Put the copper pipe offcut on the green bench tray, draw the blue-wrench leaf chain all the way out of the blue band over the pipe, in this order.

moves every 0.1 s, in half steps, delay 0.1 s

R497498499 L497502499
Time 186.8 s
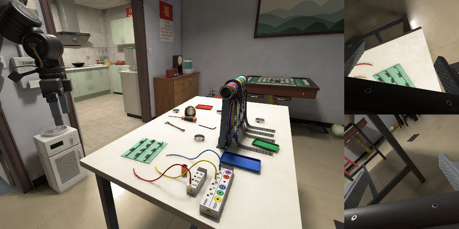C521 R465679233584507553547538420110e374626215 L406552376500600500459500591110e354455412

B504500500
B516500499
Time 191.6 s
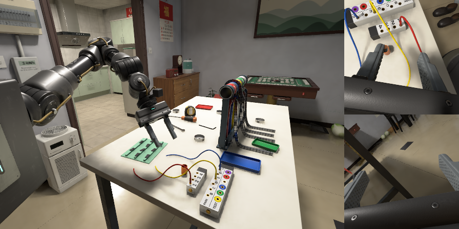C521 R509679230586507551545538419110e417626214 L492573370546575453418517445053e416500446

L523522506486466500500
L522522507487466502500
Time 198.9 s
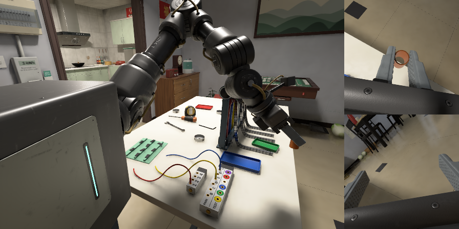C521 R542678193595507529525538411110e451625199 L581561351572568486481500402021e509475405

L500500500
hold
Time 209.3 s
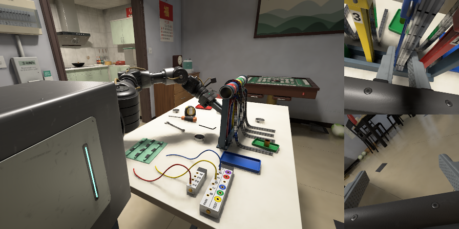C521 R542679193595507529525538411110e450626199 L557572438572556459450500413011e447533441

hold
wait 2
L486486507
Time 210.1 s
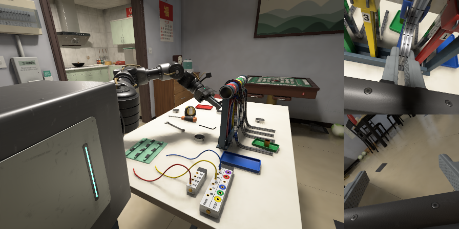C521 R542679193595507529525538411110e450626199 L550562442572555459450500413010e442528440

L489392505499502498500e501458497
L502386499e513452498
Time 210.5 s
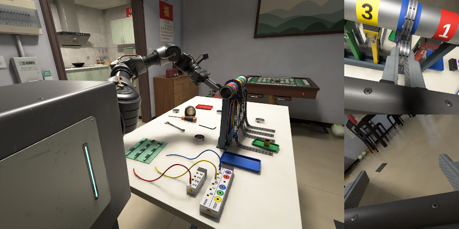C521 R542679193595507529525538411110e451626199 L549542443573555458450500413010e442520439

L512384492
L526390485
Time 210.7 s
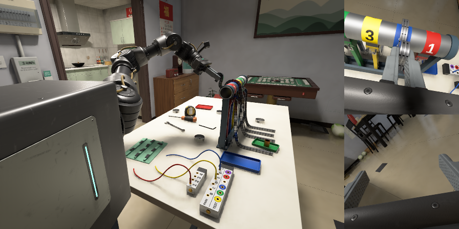C521 R542679193595507529525538411110e451625199 L549529442573554458450500413010e445513438

L543396475
L564418463502500503500
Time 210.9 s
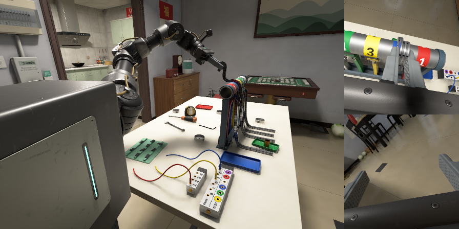C521 R542679193595507529525538411110e451626199 L554515440573554458450500413010e451502436

L579440452505500507500
L592464446506500508500
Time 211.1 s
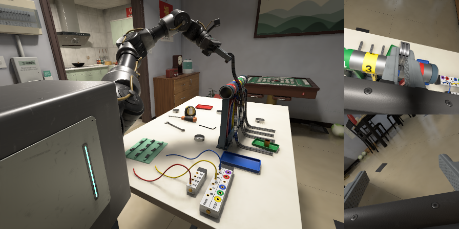C521 R542679193595507529525538411110e451626199 L560510436571556458450500414010e455498434

L597480443506500508500
L599494443506498508500
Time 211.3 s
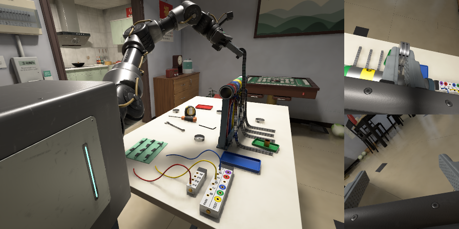C521 R542679193595507529525538411110e451626199 L570507430569560459449500414010e463491431

L596504446506498508500
L587524450508500512500
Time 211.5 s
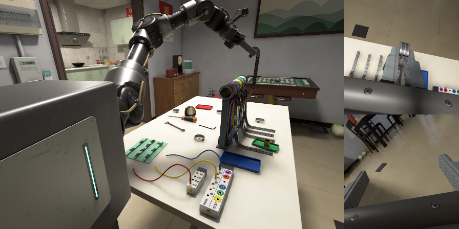C521 R542679193595507529525538411110e450626199 L580507424567564461450500414010e473486428

L571544458511500516500
L548562471516500523500
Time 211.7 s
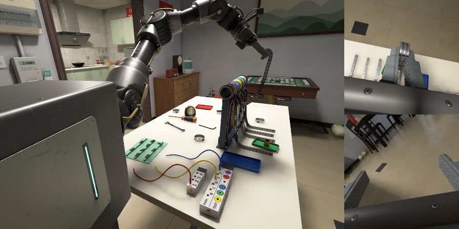C521 R542679193595507529525538411110e450626199 L589510419563568463449500414010e482482424

L526572485518500529500
L507584495520498532500
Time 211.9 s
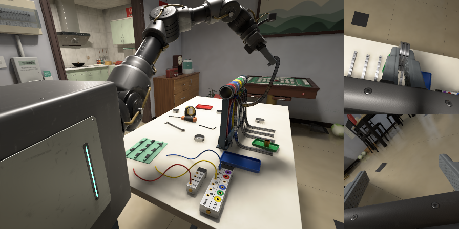C521 R542679193595507529525538411110e450626199 L594517417556576467449500414010e490479419

L497594502520498532500
L489602505521500534500
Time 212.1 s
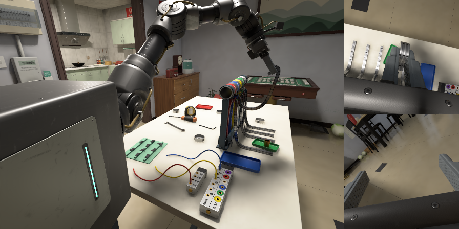C521 R542679193595507529525538411110e450626199 L594527416546585473450500413010e496477415

L486604507521500534500
L484604509521500534500e565514467
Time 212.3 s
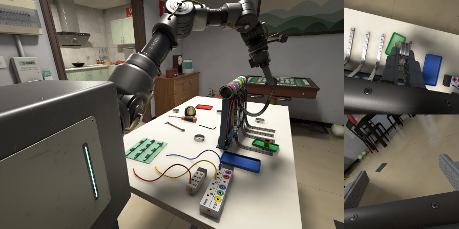C521 R542679193595507529525538411110e450626199 L593538417535591479450500413010e502476411

L482602510521500534500
L482594513519500531500
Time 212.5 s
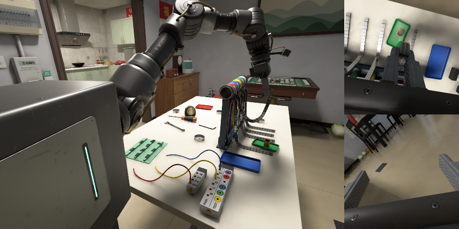C521 R542679193595507529525538411110e450626199 L591549418523596487450500413010e509477407

L479584512517500527500
L477576513514500524500
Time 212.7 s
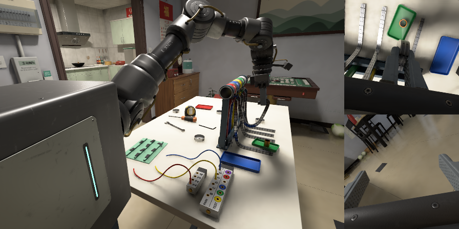C521 R542679193595507529524538411110e450626199 L589559419512599493450500413010e516480404

L476572514514500524500
L476570514514500524500
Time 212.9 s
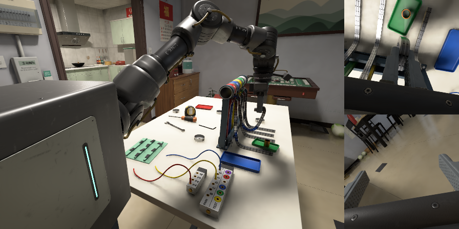C521 R542679193595507529525538411110e450626199 L587567421503600498450500413010e521482401

L475570513514500524500
L473570514514500524500
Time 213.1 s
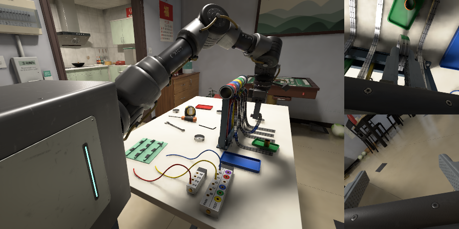C521 R542679193595507529525538411110e450626199 L584574422494600503450500413010e526485398

L474566515513500523500
L477556513511500519500
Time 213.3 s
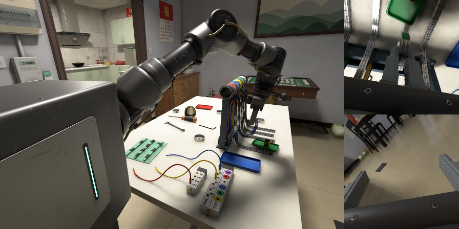C521 R542679193595507529525538411110e450626199 L581582424485599508450500413010e531489395

L484540509509500513500
L491520504
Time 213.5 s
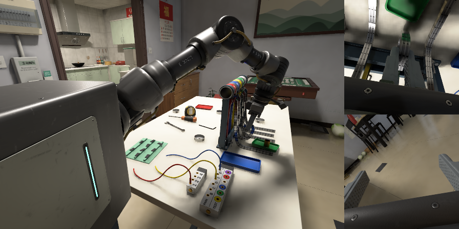C521 R542679193595507529525538411110e450626199 L579588425478597512450500413010e537495392

hold
hold
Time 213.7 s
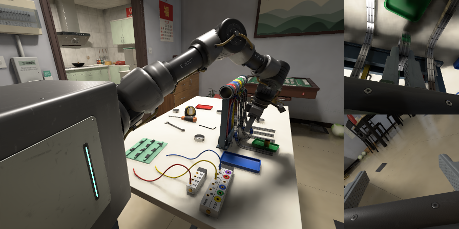C521 R542679193595507529525538411110e450626199 L579589425477596513450500413010e537495392

hold
hold
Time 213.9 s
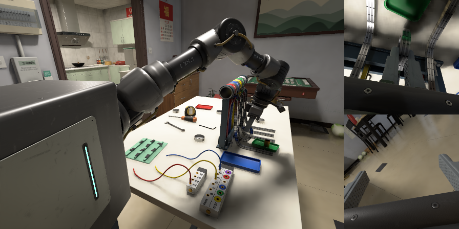C521 R542679193595507529525538411110e451626199 L579589425478597513450500413010e537495392

L500500500500500500530
hold
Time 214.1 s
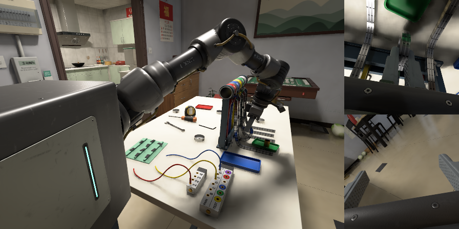C521 R542679193595507529525538411110e451626199 L579589425477597513450500413010e537495392

hold
hold
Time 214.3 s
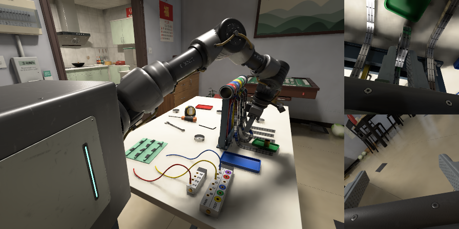C521 R542679193595507529525538411110e451626199 L579589425477597513450500413025e537495392

hold
hold
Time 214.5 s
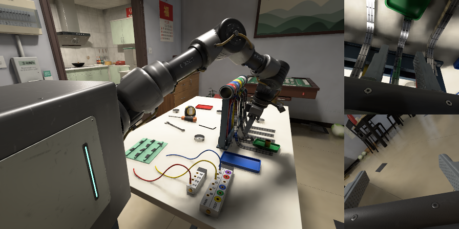C521 R542679193595507529525538411110e451626199 L579589425477597513450500413040e537495392

L505492497499498498500
L512474489498496494500
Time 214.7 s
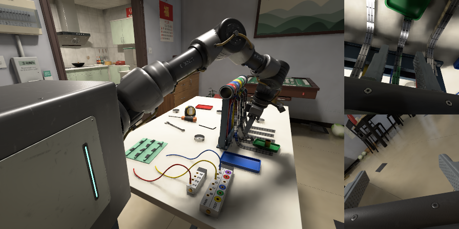C521 R542679193595507529525538411110e451626199 L579589425478597513451500413040e537495392

L521454478496492488500
L529434465494488480500
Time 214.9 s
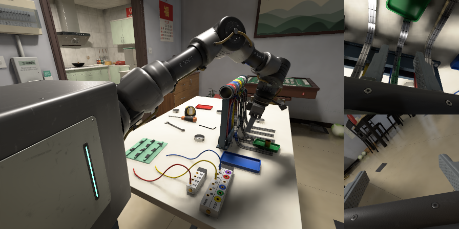C521 R542679193595507529525538411110e451626199 L581586424480597512452501412040e536494392

L531428457491484477500
L526434453491480472500
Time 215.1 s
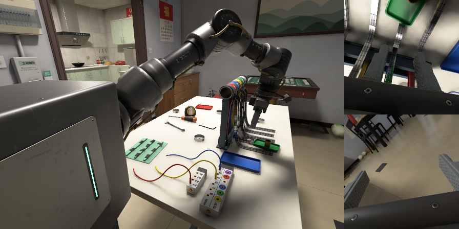C521 R542679193595507529525538411110e451625199 L585577419489599508458502409040e531487393

L521442449489480471500
L514444446489480471500
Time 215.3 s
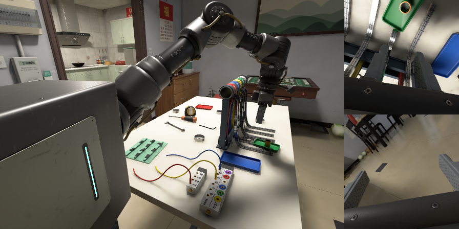C521 R542679193595507529525538411110e450625199 L587572415497600505463503407040e528485395

L512444443489480471500e437478549
L513444442489480471500
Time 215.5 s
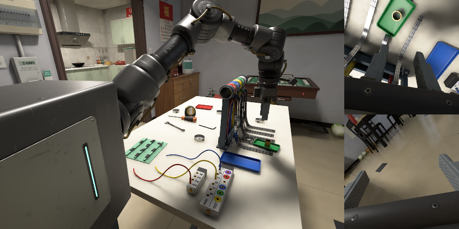C521 R542679193595507529525538411110e451625199 L588566409508600501471503404040e521481399

L514444444489480471500
L513444445489480471500
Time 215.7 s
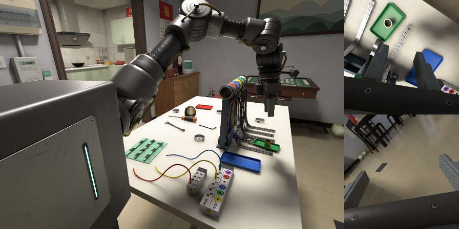C521 R542679193595507529525538411110e451625199 L590560403519598499478503402040e515479404

L509448450491482472500
L508460463494486480500
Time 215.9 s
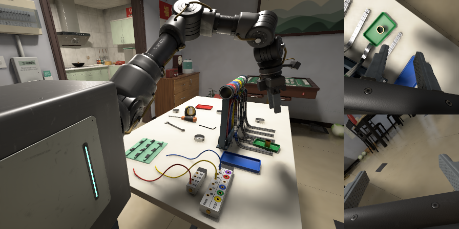C521 R542679193595507529525538411110e451625199 L591554397529596497486501401040e509478407

L506476477496492488500
hold
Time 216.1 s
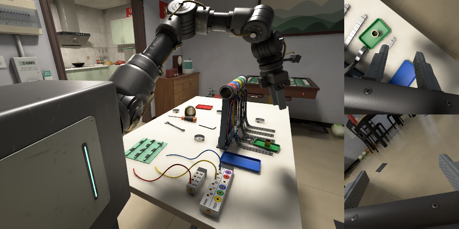C521 R542679193595507529525538411110e451625199 L592550393536593497491500400040e505477409

hold
hold
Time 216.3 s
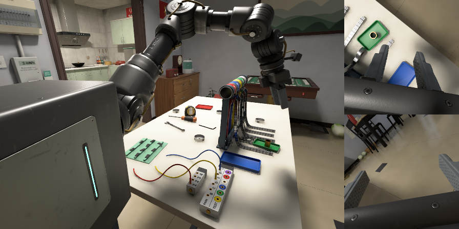C521 R542679193595507529525538411110e451625199 L592550393537593497491500400040e505477410

hold
hold
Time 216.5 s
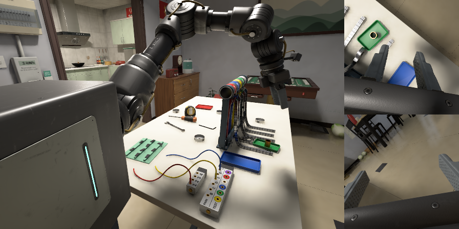C521 R542679193595507529525538411110e451625199 L592550393537593497491500400040e505477410

hold
hold
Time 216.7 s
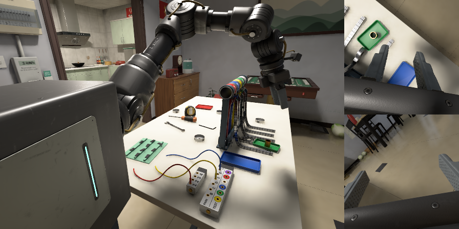C521 R542679193595507529525538411110e451625199 L592550393537593497491500400040e505477410

hold
hold
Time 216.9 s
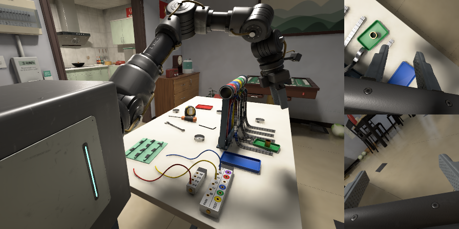C521 R542679193595507529525538411110e451625199 L592550393537593497491500400040e505477410

done
